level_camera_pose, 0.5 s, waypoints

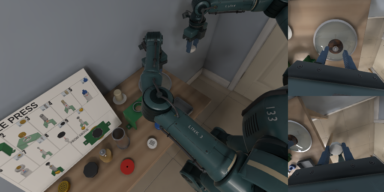R 201 529 648, 0 100 0, 77 0 64, 37. L 10 592 536, 0 100 1, 88 -1 47, 45. Base. Camera 1446, -6 82 57, 100 8 0
R550632412500600500577500564037 L502648384500600501588499547045 B500500500

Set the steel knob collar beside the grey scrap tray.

R550632412500600499577500564000 L502654384500600501588499547045
